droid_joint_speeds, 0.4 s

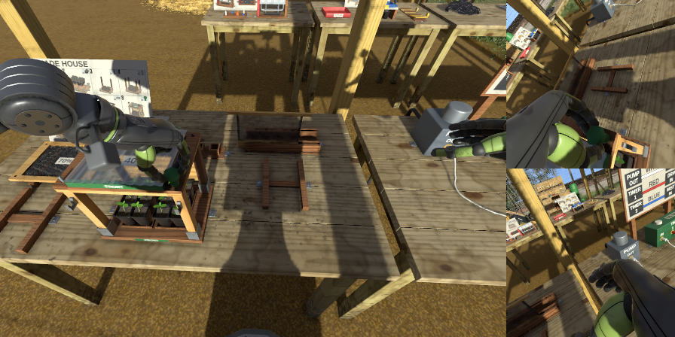R joints 112 101 -105 131 55 -44 108, 454 -359 316, 57 58 -58, 71 -70 0, 79, tips 15 0 124, 21 94 125, 4 94 125, -12 93 122, -28 95 107. L joints 133 64 -122 131 92 -50 23, 388 175 274, 2 4 -100, -72 69 1, 20, tips 15 -28 124, 23 -65 125, 6 -62 125, -10 -43 56, -22 -42 51. Torso joints 461. Base. Head 2 48. Camera 99 3 609, 67 3 -74, 4 -100 0

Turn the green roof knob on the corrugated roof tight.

[0.00, 0.00, 0.00, 0.00, 0.00, 0.00, 0.00, 0.18, 0.000, 0.000, 0.000, 0.000, 0.000, 0.000, 0.000, 0.000, 0.000, 0.000, 0.000, 0.000, 0.000, 0.000, 0.000, -0.85, -0.11, 0.83, -0.66, 1.17, -0.54, -2.38, 0.94, 0.000, 0.000, 0.000, 0.000, 0.000, 0.000, 0.000, 0.000, 0.000, 0.000, 0.000, 0.000, 0.000, 0.000, 0.000, 0.001, 0.000, 0.000, 0.000, 0.00, 0.00]
